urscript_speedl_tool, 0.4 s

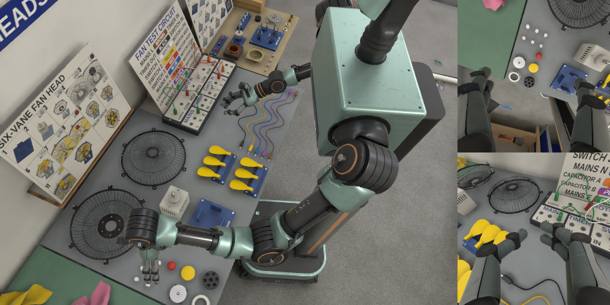R 41 1114 875, -81 56 -14, -15 3 99, 19, tips 0 -19 145, 12 18 147, -12 18 146. L -162 991 249, 0 100 0, 5 0 100, 126, tips 0 75 145, 12 -74 147, -12 -74 147. Base. Camera 2070, 4 86 51, 100 -5 0

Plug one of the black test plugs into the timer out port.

speedl(in_tool([-0.025, -0.027, -0.028, 0.29, 0.01, -0.39]), a=5) # right
rq_move(216) # right
set_thumb([0.000, 0.000, 0.000]) # right
set_index([0.000, 0.000, 0.000]) # right
set_middle([0.000, 0.000, 0.000]) # right
speedl(in_tool([-0.001, 0.000, -0.001, 0.00, 0.00, 0.00]), a=5) # left
rq_move(0) # left
set_thumb([0.000, 0.000, 0.000]) # left
set_index([0.000, 0.000, 0.000]) # left
set_middle([0.000, 0.000, 0.000]) # left
set_base([0.000, 0.000, 0.000])
